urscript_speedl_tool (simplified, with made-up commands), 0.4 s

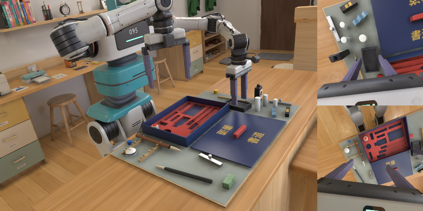R -1 300 884, 0 100 1, 93 0 36, 128. L 296 504 1094, 0 100 0, -73 0 -68, 66. Base. Camera 554, -6 41 91, 99 14 0

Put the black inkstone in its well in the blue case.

right: speedl(in_tool([0.000, 0.000, 0.000, 0.00, 0.00, 0.00]), a=5)
right: rq_move(0)
left: speedl(in_tool([-0.016, 0.003, 0.007, 0.00, 0.00, 0.00]), a=5)
left: rq_move(94)
set_base([0.000, 0.000, 0.000])
